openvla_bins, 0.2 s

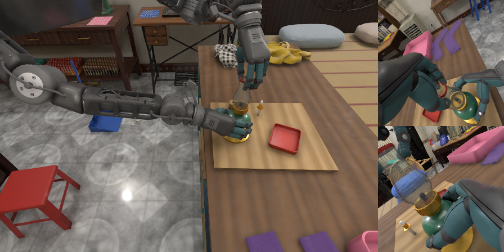R 160 -24 672, 69 -9 72, 64 53 -55, 77, tips 15 0 124, 21 91 125, 4 92 125, -12 92 122. L 158 -124 578, 3 71 70, -28 -67 69, 27, tips 15 -24 124, 24 -67 125, 6 -66 126, -10 -40 66. Base. Camera 541, -2 -71 -70

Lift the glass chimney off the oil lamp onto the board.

128 128 128 128 128 128 200 128 128 128 128 130 128 128 126 128 128 126 128 128 128 128 128 128 128 28 128 128 128 128 131 128 128 129 128 128 128 128 128 128 128
